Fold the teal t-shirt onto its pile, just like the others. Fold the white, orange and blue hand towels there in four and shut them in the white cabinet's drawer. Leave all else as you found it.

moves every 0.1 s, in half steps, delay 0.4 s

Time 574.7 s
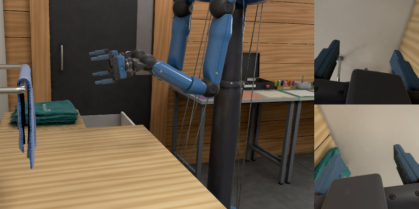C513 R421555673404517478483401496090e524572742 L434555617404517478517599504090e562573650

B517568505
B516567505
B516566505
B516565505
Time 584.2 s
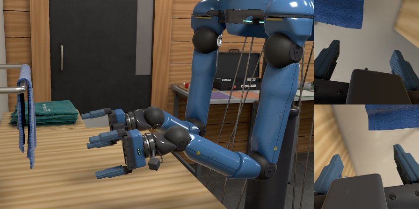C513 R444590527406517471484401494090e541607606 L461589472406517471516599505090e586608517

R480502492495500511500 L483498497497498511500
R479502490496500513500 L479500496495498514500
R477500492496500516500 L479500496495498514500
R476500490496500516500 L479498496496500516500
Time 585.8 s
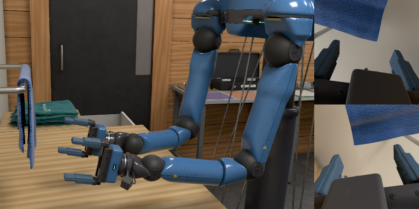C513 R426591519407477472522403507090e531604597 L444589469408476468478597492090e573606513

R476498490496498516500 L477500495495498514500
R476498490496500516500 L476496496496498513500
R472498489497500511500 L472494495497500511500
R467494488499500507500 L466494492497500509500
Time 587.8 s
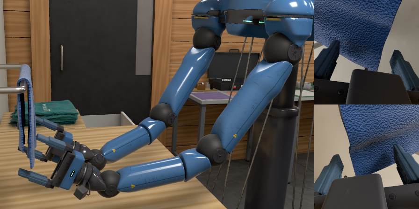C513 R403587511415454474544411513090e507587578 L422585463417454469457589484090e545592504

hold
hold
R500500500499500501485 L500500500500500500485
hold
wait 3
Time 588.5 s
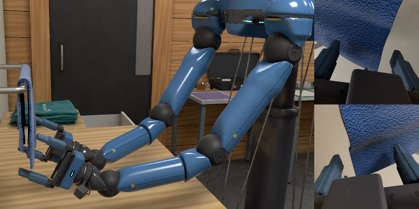C513 R403587511415454474544411513090e507588578 L422584463417454469457589484090e545592505

hold
R501500501500500500485 L500498500500500500485
hold
hold
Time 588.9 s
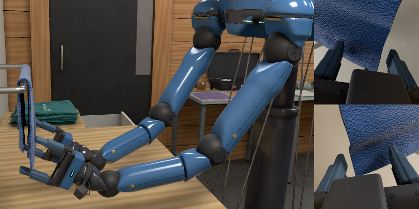C513 R403587511415454474544411514075e507587578 L422585463417454469457589484075e545592505

R500498500
R500498500500500500488 L503500500500500500488
hold
hold
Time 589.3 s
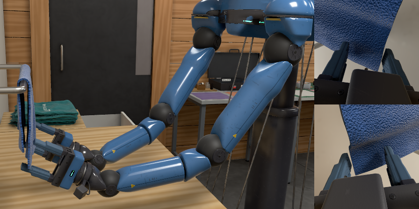C513 R403587511415454474544411514060e507587578 L422584463417454469457589484060e545592505

hold
R500500500500500500490 L499498501500500500490
R501500499500500500490 L499498501500500500490
R501498499500500500497 L500500500
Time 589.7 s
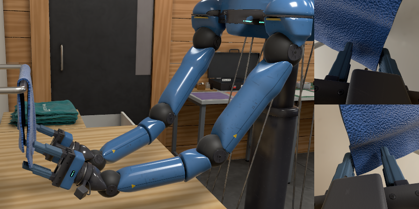C513 R403587511415454474544411513048e507587578 L422585463417454469457589484048e545593505

hold
hold
hold
R501500501500500500490 L501498501500500500487
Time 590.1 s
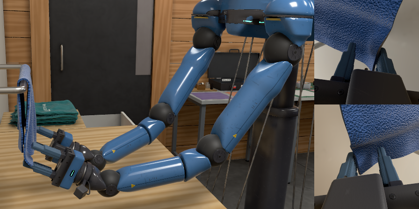C513 R403587511415454474544411513035e507587578 L422585463417454469457589484038e545592505

hold
hold
R500498500 L500500500
hold
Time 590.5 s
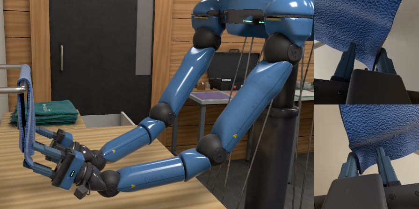C513 R403587511415454474544411513025e507587578 L422584463417454469457589484038e545593505

hold
R500498500500500500489 L500498500500500500489
hold
hold
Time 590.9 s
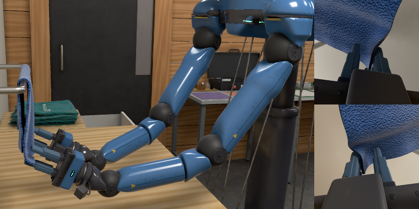C513 R403587511415454474544411513025e507587578 L422585463417454469457589484025e545593505

hold
R501500501500500500486 L501500501500500500486
hold
hold
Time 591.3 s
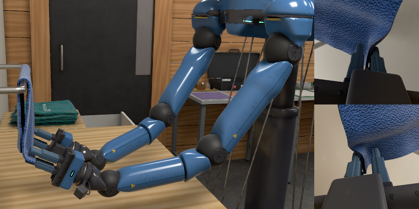C513 R403587511415454474544411513014e507587578 L422584463417454469457589484014e545592505

hold
hold
hold
hold
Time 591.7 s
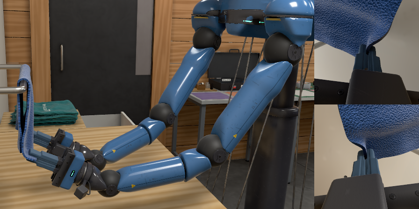C513 R403587511415454474544411513003e507587578 L422585463417454469457589484003e545593505

hold
hold
hold
hold
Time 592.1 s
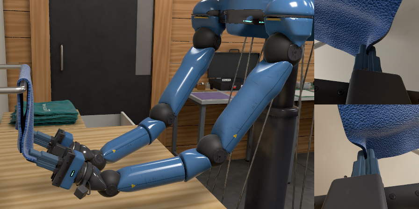C513 R403587511415454474544411513003e507587578 L422585463417454469457589484003e545593505

hold
R509498506500500497500 L507498501501500499500
R517494508501500493500 L514496503501502496500
R528490508503500491500 L523494505503502491500
R536488512504500490500 L528494508504502490500
R541488515504500487500 L534494508504502487500
R546486516503500486500 L537492508505502486500
R547486515504500484500 L538492509505502486500
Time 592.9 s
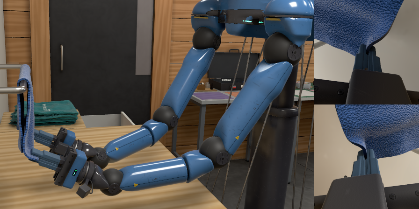C513 R406586512413458474540409512003e513592582 L424584463415458469460591485003e550596506

R544488515505500483500 L537494511504502484500
R540490514505500483500 L536496509505502483500
R534492511505500483500 L531496508507500484500
R527496509505500483500 L527496507505500483500
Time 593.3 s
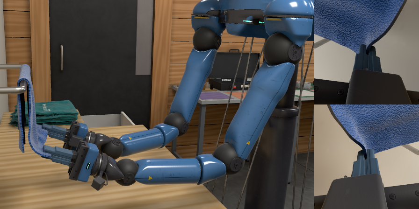C513 R416583516409469472530405510003e524600591 L432583466411468469470595490003e561601509

R526498508505500483500 L526496508505500483500
R526498508505500483500 L526498508507500482500
R526500508507500482500 L524498507507500482500
R526498508505500483500 L526498508505500483500
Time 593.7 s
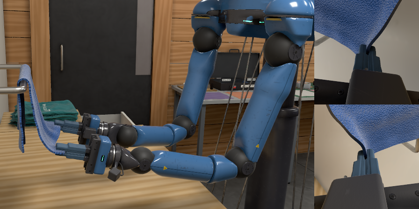C513 R424582518406482471517402506003e530603596 L440582467407481468482598494003e569604512

R526498508505500483500 L526496508505500483500
R524498510507502482500 L526498508505500483500
R523498508507500482500 L526498508505500483500
R524498507505500483500 L526498508505500483500
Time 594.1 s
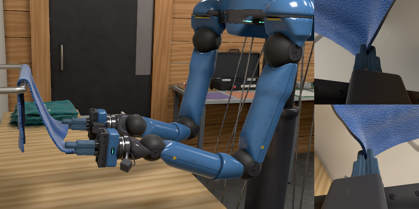C513 R430581520405496470504400502003e533604598 L445581469405495468496600498003e574606513

R526500508505500483500 L526498508507500482500
R526500508504498482500 L526500508507500482500
R526500508504498482500 L526500508505500483500
R523500508505500483500 L526500508505500483500
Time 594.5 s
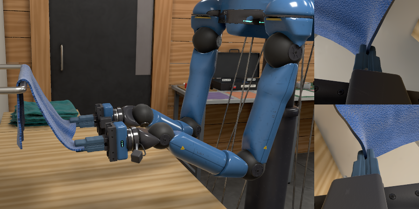C513 R435581522405510471491400497003e535605599 L451581471406509468509600503003e576606514

R523500508505500483500 L526500508505498483500
R523498508505500483500 L524500510507498484500
R523498508505500483500 L523498508507500484500
R518498507505498486500 L521498507505500486500
